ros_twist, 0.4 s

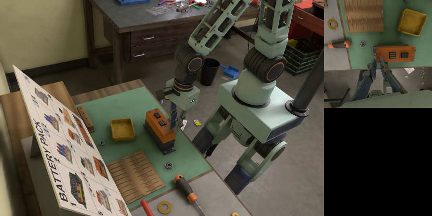R 352 -33 122, 1 -1 -100, 22 -98 1, 14. Base. Camera 790 469 795, -44 -60 -67, -85 51 11

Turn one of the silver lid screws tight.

twist: {linear: {x: 0.003, y: -0.001, z: 0.003}, angular: {x: 0.01, y: 0.01, z: 1.82}}
gripper: {position: 0.014}
cmd_vel: {linear: {x: 0.000, y: 0.000}, angular: {z: 0.000}}
